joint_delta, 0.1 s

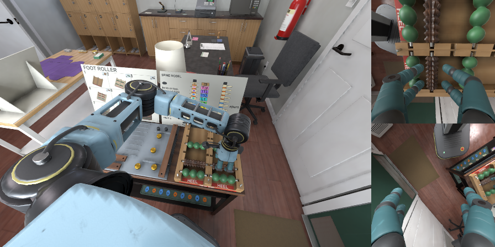R joints 119 84 -89 132 113 -110 -29, 316 -303 314, 0 0 -100, 16 99 0, 112, tips 19 -66 131, 19 66 131, -19 66 131, -19 -66 131. L joints 79 28 -94 108 -102 84 104, 401 47 86, 0 0 -100, 91 41 0, 34, tips 19 25 131, 19 -25 131, -19 -26 131, -19 25 131. Torso joints 665. Base. Head 33 49. Camera 119 41 603, 55 36 -75, 55 -84 0

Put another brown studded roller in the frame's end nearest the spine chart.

R500499500500500500501500 L513619509590515510468501t500501500i500500500m500499500r500500500 B500500500
